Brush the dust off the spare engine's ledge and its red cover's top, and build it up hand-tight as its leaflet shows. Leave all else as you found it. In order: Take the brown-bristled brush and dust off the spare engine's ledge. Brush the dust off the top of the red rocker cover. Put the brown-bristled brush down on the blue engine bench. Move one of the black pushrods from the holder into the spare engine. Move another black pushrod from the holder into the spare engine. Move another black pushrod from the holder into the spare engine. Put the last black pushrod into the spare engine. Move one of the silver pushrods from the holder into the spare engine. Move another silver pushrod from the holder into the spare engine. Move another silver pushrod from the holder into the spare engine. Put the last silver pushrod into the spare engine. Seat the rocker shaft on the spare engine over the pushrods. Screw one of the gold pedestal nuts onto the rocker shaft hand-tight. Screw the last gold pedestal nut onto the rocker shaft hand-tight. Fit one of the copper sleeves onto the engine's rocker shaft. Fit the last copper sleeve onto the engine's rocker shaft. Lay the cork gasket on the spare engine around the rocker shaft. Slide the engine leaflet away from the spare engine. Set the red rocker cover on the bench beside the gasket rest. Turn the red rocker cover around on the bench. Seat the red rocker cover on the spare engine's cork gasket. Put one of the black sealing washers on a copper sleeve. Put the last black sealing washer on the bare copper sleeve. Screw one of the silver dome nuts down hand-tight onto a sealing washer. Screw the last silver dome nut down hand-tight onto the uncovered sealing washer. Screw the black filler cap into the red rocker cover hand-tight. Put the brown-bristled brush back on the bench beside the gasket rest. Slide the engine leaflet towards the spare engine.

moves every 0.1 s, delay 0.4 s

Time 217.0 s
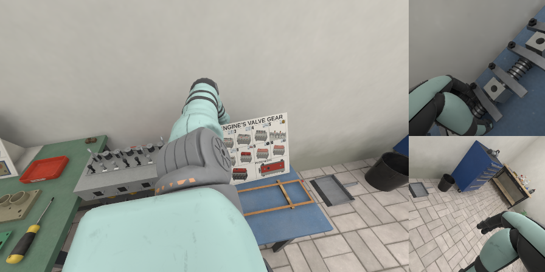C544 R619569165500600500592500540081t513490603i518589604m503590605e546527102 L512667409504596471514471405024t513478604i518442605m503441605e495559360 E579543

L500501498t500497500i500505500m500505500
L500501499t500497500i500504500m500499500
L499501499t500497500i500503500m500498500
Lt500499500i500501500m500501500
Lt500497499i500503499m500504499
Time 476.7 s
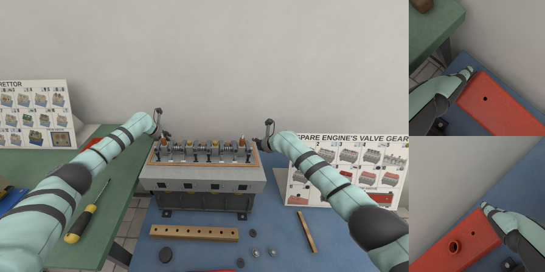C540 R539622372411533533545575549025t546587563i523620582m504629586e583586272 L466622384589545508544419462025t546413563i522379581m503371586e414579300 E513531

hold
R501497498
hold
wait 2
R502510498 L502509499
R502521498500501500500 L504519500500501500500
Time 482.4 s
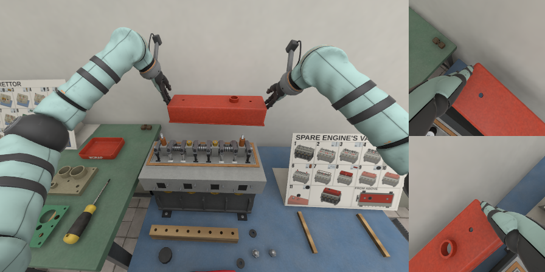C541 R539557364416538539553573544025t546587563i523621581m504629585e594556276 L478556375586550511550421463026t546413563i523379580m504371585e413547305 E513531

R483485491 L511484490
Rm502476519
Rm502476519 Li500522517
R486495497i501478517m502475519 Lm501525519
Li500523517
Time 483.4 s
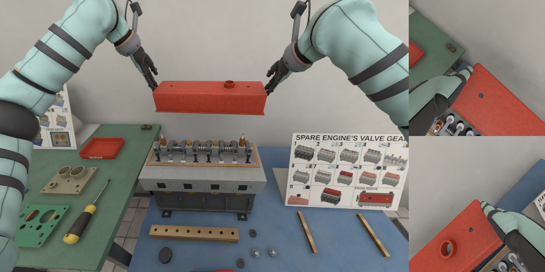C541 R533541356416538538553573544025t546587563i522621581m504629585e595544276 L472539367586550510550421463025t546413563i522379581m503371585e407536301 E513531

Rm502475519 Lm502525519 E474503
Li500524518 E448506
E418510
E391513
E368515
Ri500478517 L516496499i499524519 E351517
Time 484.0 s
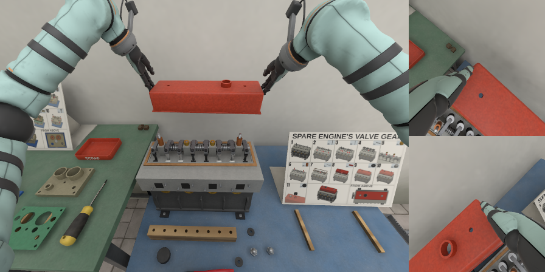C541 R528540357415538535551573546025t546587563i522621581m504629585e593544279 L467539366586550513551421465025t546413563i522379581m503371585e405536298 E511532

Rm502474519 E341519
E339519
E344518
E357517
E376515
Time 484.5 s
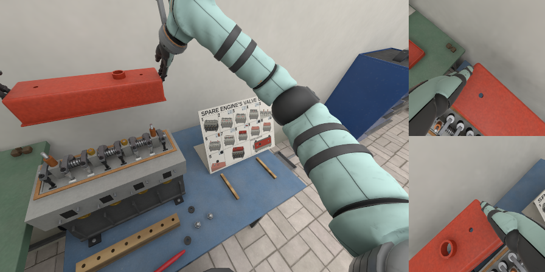C544 R448539350409538481517573567025t546587563i522621581m504629585e546543322 L393538323564550559562421500025t546413563i523379581m504371585e379534232 E477536

R500496485 E402512
E432508
hold
Ri501477518
hold
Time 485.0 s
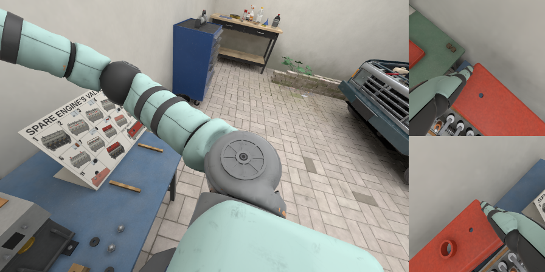C544 R372539271453538420462573557025t546587563i522621581m504629585e458543324 L354538212499550587542421546025t546413563i523379581m504371585e413534140 E429541

hold
hold
Rm502474519 Li499525518
hold
hold
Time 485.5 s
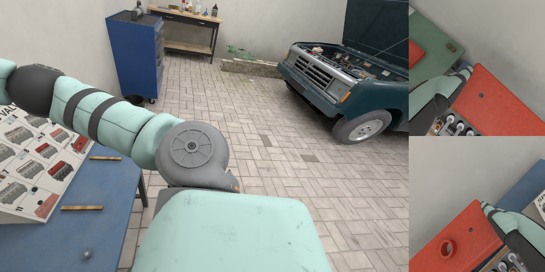C543 R364539240473538412449573547025t546587563i523621581m504629585e436543312 L362538178479550584530421554025t546413563i523379581m504371585e435535122 E415543

Ri500478517 Li500525518m501525519 B498496500
B496489500
Rm502474520 B493482500
B490476500
B488470500
B486465500
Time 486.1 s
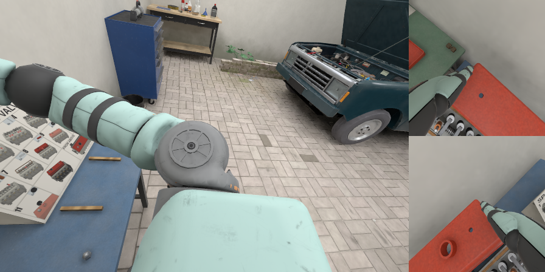C543 R365540240473538412449572547025t546587563i523620581m504629585e436543312 L362538178479550584529421554025t546413563i522379581m504371586e436535123 E415543

Li499525519 B483459500
Ri500477517 B481454500
B480450500
B478445500
Li500526519m502525519 B476442500
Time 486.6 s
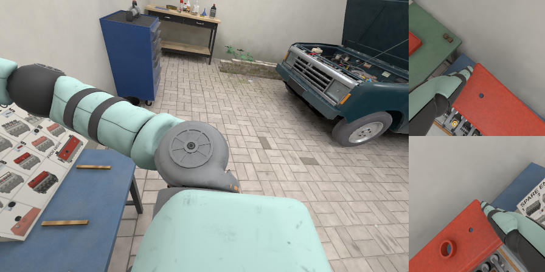C543 R365539240473538411449573547025t546587563i523621581m504629585e436543312 L362538178479550584530421554025t546413563i523379581m504371586e436535123 E415543

B475440500
Ri500478516 B475438500
B474436501
B473435501
B474435500
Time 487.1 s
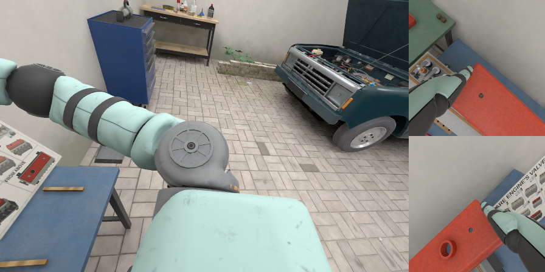C543 R365539240473538412449573547025t546587563i523620582m504629586e436543312 L362538178479550584530421554025t546413563i522379581m503371586e436535123 E415543

B474436500
Ri500477517m501474519 B475438500
B475439500
B476442500
Rm502474519 Lm501524519 B478445500
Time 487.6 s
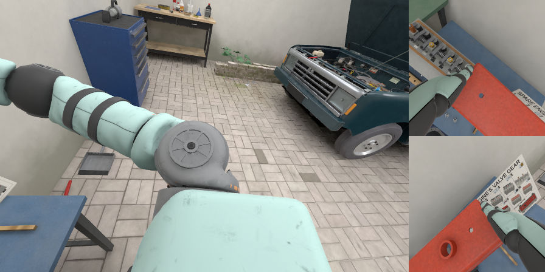C543 R364539240473538412449573547025t546587563i522620581m504629586e436543312 L362538178479550584530421554025t546413563i523379581m504371586e435535122 E415543

B480449500
B481454500
B483459500
B485464500
B488470500
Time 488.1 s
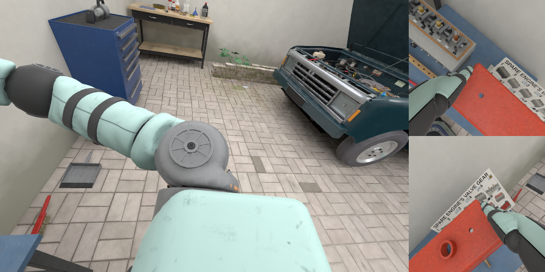C543 R364539240473538411449573547025t546587563i522620581m503629586e435543311 L362538178478550584530421554025t546413563i523379581m504371586e435535122 E415543

Ri501477518 Li499526518m501524518 B490476500
B493482500
B496489500
Ri501477518
Li499525518
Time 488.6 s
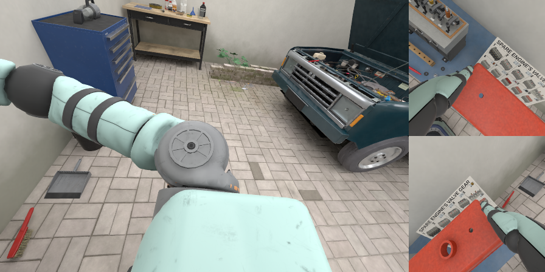C543 R364539240473538411449573546025t546587563i522620581m503629586e435543311 L362538178478550584530422554025t546413563i523379581m504371586e435535121 E415543

hold
Lm502522517
Ri501478517m503474519
Li500525518m502522517
hold
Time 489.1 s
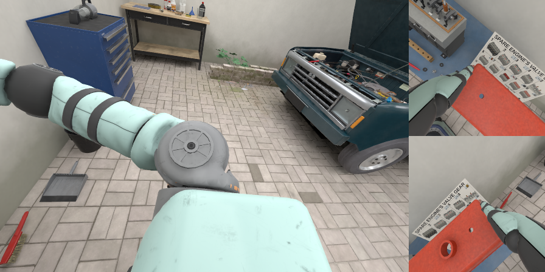C543 R364539240473538412449573547025t546587563i522621581m503629585e435543311 L362538178478550584529422555024t546413563i522380582m503372587e435535122 E415543

hold
Li500524518
hold
Rm502474520 Lm502522517
Lm502522517
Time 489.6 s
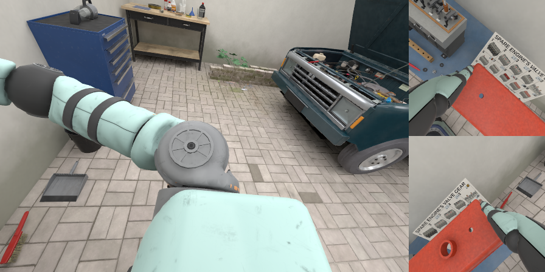C543 R364539240473538412449572547025t546587563i523621581m504629585e436543311 L362538178479550584530421554025t546413563i522380581m503372586e435535122 E415543

Rm501474520
Ri500478517 Lm502522517 E510500
E531502
Li499525519 E560503
E589505
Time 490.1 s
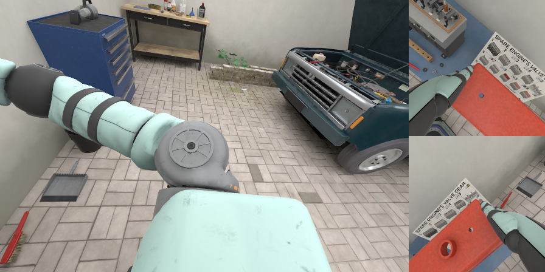C543 R364539240473538412449573547025t546587563i523621581m504629585e436543312 L362538178479550584530421554025t546413563i523379581m504371586e435535122 E415543

E615506
Ri500478516 E637507
Rm501473519 E652507
E661508
Rm502473519 Li499526519 E662508
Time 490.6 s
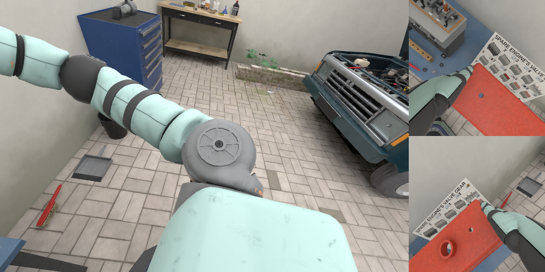C546 R371538269454538420461573557025t546587563i523621581m504629585e456542324 L355537210498550587541421546025t546413563i523379581m504371585e414534139 E428544

Ri500478516 E657508
Rm502473519 E644507
E625506
E599505
E570504
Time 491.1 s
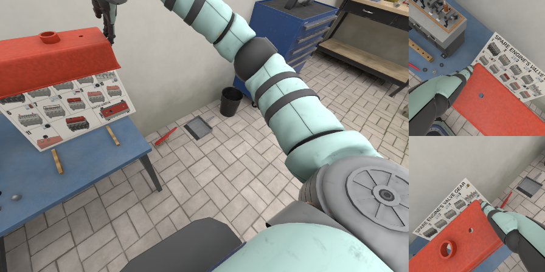C554 R445535352410538479515573567024t546587563i522620582m503628586e543539326 L390534323562550561562421502025t546413563i523379581m504371585e378530232 E475546

Ri501478516 Li499527519 E539502
Lm501522517
hold
Lm501522517
Ri501478517
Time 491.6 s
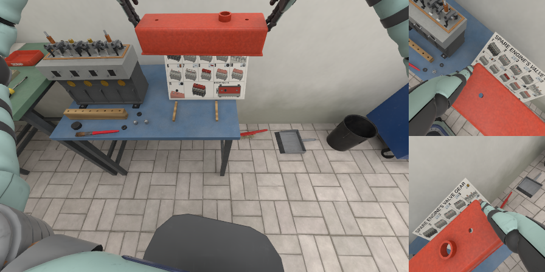C557 R533534361416538538553572544024t546587563i522620582m503628586e595538281 L472533371586550510550421464025t546413563i523379581m504371585e407529305 E513548

Rm502474520
Ri501479517 Li499526519
R485499497i501480516m503474520 L515499493m502521517
R484511495i501479517 L514511490500504493500
R483524493502493506500 L512524488500503493500
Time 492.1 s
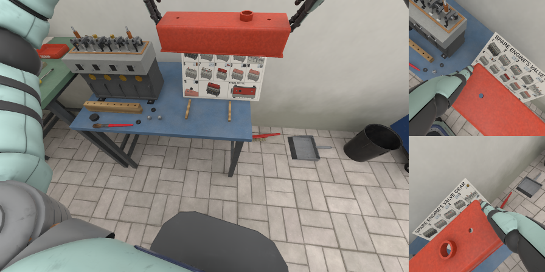C557 R541534358418538543555572541024t546587563i522620582m503628586e598538275 L480533373586550505548421461025t546413563i522380581m504372586e412529311 E516548

R482533491 L510533487
R482537490502493506500m502473520 L510537485
R482538489 L509538483499503493500
R481539488502493506500 L509539482e489531493
R480538487501492506500i500478517m501472520 L508539482499503494500i499527519e491531493
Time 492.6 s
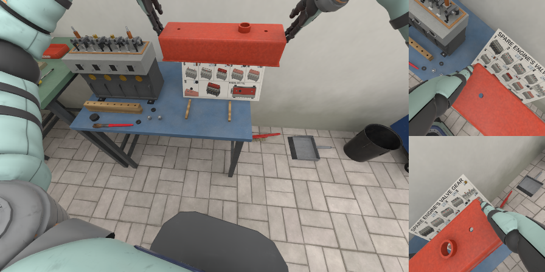C557 R540543357418538543555572542026t546587563i523621581m504630585e600542274 L480541371587550506548422461025t546413563i522379581m504371585e409533310 E516548

R480538486 L508539482
R481539486 L509539481499503493500
R481539487502493506500i500478517e493540490 L509539481
R481539487 L509539482499503494500
R480538486501493507500 L509539482
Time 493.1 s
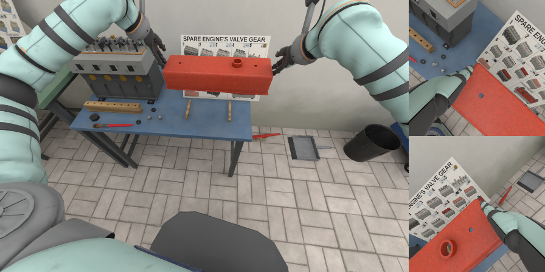C557 R538566352417538541554572543025t546587563i523621581m504629585e603557270 L477565365586550508549422462025t546413563i522379581m504371585e399545304 E516548

R480538486501492507500 L509538482500503493500
R480538486i500479516 L509538481500502493500
R479538486m502474520 L508539482
R480538488 L509538484499503493500e501532489
R481535491502493506500i501479516 L510535487
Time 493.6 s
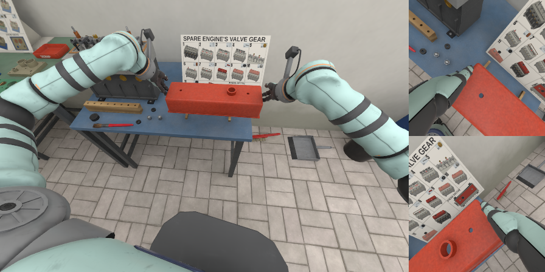C557 R535590346416539539554572543025t546587563i522620582m503628586e604574263 L474588358586550509549422462025t546413563i522379581m504371586e392555297 E516548

R482531493 L511531490i500527519m502521517
R483525495m503474519 L513526493
R485521497 L515522495
R485516497 L515517496
R485511498 L514512496
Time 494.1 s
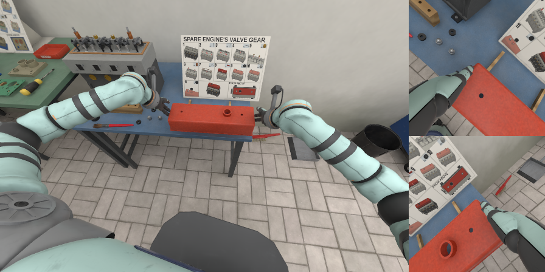C557 R533612342416539537553572545025t546587563i522620581m503629586e601587255 L472611352586550510549421463025t546413563i522380581m503371586e389566291 E516548

R484508498 L514509495
R484505497 L515506495
R485500497i501480516 L515501496m501520516
hold
hold
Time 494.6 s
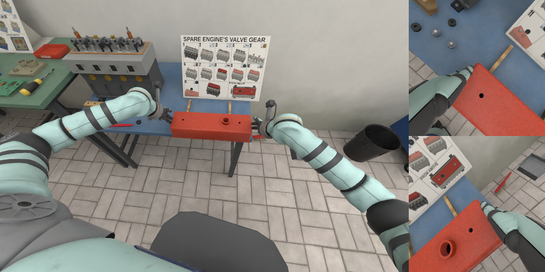C557 R533624341416539537553572545025t546587563i522620582m504628586e598594252 L471623352586550510549421463025t546413563i523380581m504372586e391574288 E516548

R503496497 L495498499
R520494495 L479495500i499526519
R516483495i501485510m502477514 L485483499i498525514m501516511
R505471496i500492504m501490506 L496472498i499514507
R500469498i500514490m500497502 L500470498500501498500i500491495m500503502
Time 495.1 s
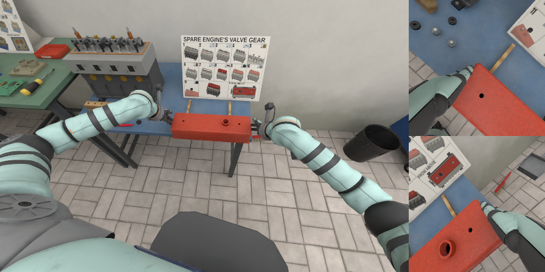C557 R534626341415538537552572545023t546587563i523619583m504627588e597595251 L471625352586550510549421463023t546413563i523381583m504373588e391575288 E516548

R499474499i499519486m499512493 L501474500i501479488m499491495
R500484500i499517486m498520485 L501484500i500479487m499484489
Li500487490m499485488
Rm499511490 Li500493493m499490491
Rm500506495 Li501495494m500494494
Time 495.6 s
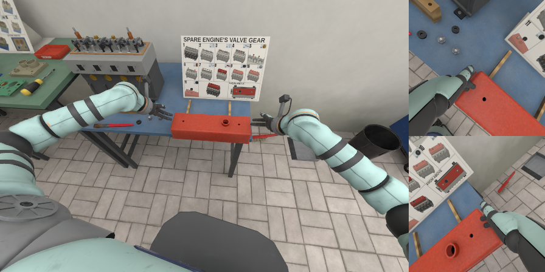C557 R539615340412534534547574548008t547587563i523608593m506607603e604590250 L465614353589545508544419462004t547413563i522401598m505391602e386568286 E516548

Rt500500501m500503497 Li501495495m500496495
Rt509493505i500497504m500499501 L500498499i500497497
Rt519472518i499490510m500490508
Rt511446533i498477519m501477514
Rt482426538i498477517m501471514
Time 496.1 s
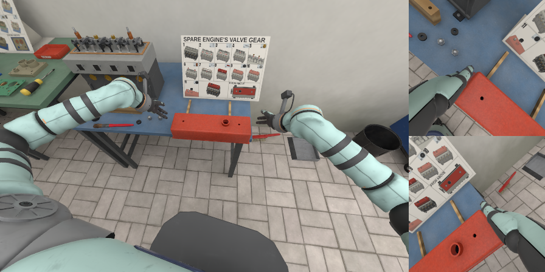C557 R539613340412533534547574548024t546587562i522620582m504628587e605588251 L465612353589545507544418462023t546413563i522382584m504373588e385566286 E516548

Rt456427527i499483511m501473510
Rt454450511i499487506m501483504
Rt470472499
Rt487487497
Rt494494498
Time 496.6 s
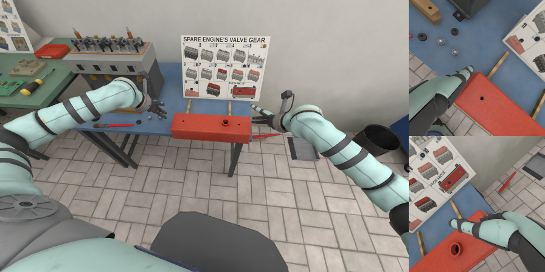C557 R539613340412533534547574548059t554529599i520599600m505602603e605588251 L465612353589545507544418462025t546413563i522380582m504371585e385566286 E516548

hold
hold
hold
R500493499 L500493499
R500484499e498489500 L500484499e500482502
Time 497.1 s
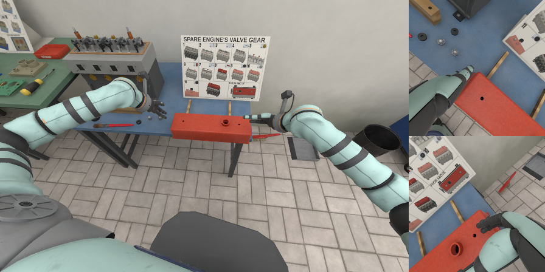C557 R539613340412533534547574548081t514490603i520589604m506590605e605588251 L465612353589545507544418462025t546413563i522380582m504371585e385566286 E516548

R501478498e494482497 L501478498501500500500e501470502
R501477497e492479495 L500477498e502470501
R500484497e492481496 L500483498e504477501
R500492499e493489498 L501491499499500500500e504485502
R500499500e495499500 L501498500e503494503
hold
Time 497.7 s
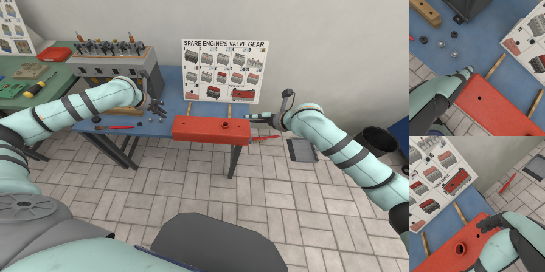C556 R539611342412533534547574548081t513489603i520589604m506590605e605588252 L466610354589544508544419462025t546413563i522380582m504371585e385562288 E516548

R501499500 L500498500
hold
hold
hold
hold
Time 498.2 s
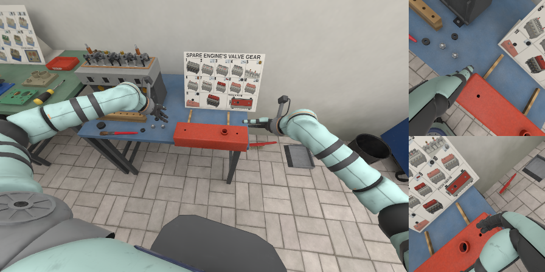C554 R540615346412533534547574548081t513489603i520589604m506590605e603591254 L467614358589544507544418462025t546413563i522380582m504371585e388562293 E516548

hold
B500500501
B499499507
B498499517
B497498528
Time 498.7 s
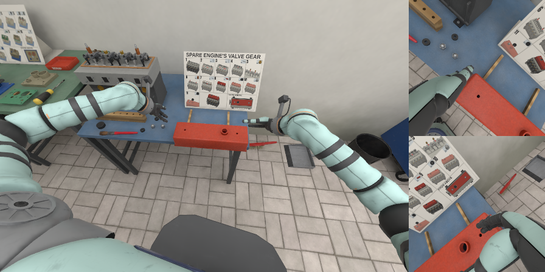C554 R540615345412533534547574548081t513489603i520589604m506590605e603590254 L467613358589544507544418462025t546413563i522380582m504371585e387562292 E516548

B497497537
B496497545
B495497553
B494496561
B493495567
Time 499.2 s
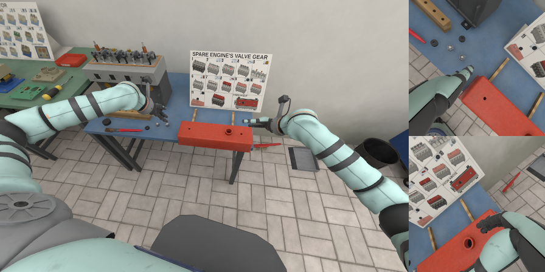C554 R540615345412533534547574548081t513489603i520589604m506590605e603590254 L467613358589544507544418462025t546413563i522380582m504371585e387562292 E516548

B493495571
B493495574
B493494577
B493494578
B492494577
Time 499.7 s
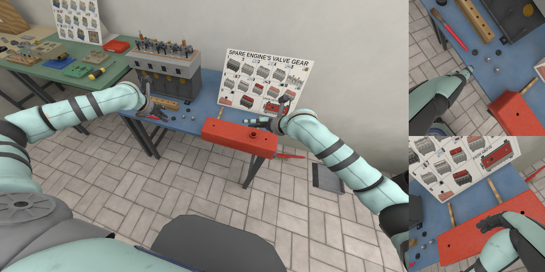C554 R540615345412533534547574548081t513489603i520589604m506590605e604590253 L467613358589544507544418462025t546413563i522380582m504371585e387562292 E516548

B492495575
B493495573
B494495568
B494495562
B495496555
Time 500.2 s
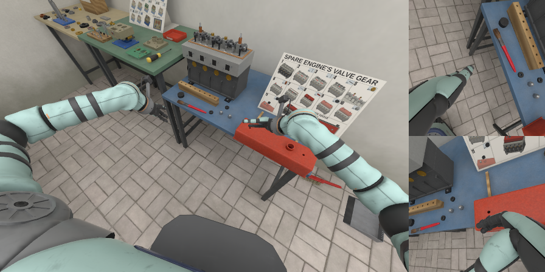C554 R540615345412533534547574548081t513489603i520589604m506590605e603590254 L467613358589544507544418462025t546413563i522380582m504371585e387562292 E516548

B496497548
B496497539
B497498530
B498499520
B499499510
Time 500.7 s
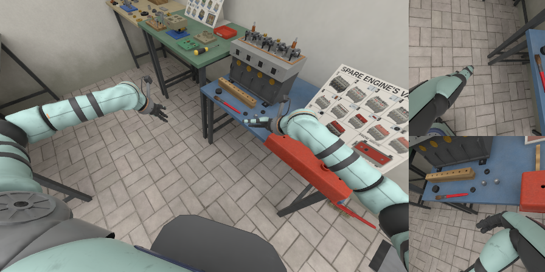C554 R540615345412533534547574548081t513489603i520589604m506590605e603590254 L467613358589544507544418462025t546413563i522380582m504371585e387562292 E516548

hold
hold
hold
hold
hold
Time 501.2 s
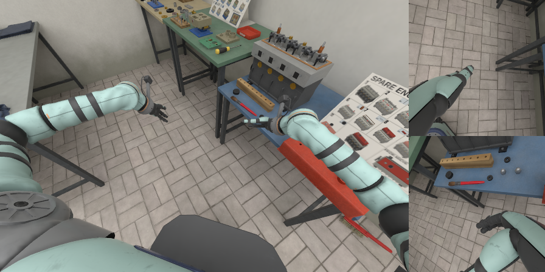C554 R540614346412533534547574548081t513489603i520589604m506590605e604590254 L467613358589544507544418462025t546413563i522380582m504371585e388562293 E516548

hold
hold
hold
hold
E486500
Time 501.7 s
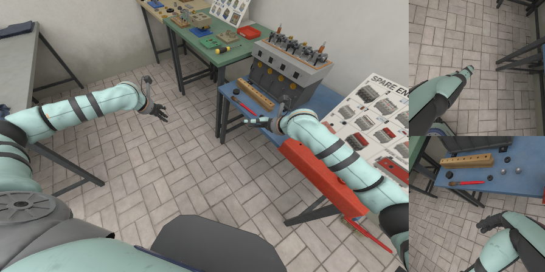C554 R540614345412533534547574548081t513489603i520589604m506590605e603590254 L467613358589544507544418462025t546413563i522380582m504371585e387562292 E516548

E459500
E425501
E394501
E373501
E364501
E370501
E390500
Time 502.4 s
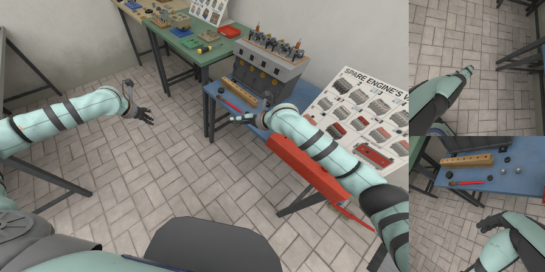C555 R522614350408533520539574554081t513489603i520589604m506590605e598590269 L448613351587544520549418469025t546413563i522380582m504371585e379562275 E508548

E422500
hold
hold
hold
hold
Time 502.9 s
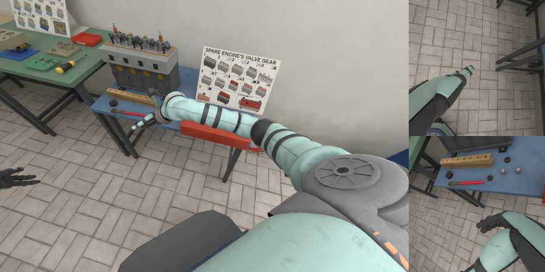C554 R439615335416533457495574567081t513489603i520589604m506590605e549591321 L380613289554544571557418507025t546413563i522380582m504371585e376562186 E468548

hold
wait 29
R502499499501499501500t500502501i500499501m500499500 L501497500500501501500
R509503495504493503500t500511501i500490501m500493500 L501491499499506505500
R516507491507487505500t500517501i500484501m500488500 L501483498498511509500
R523510490510482508500m500488500 L501478497497515512500
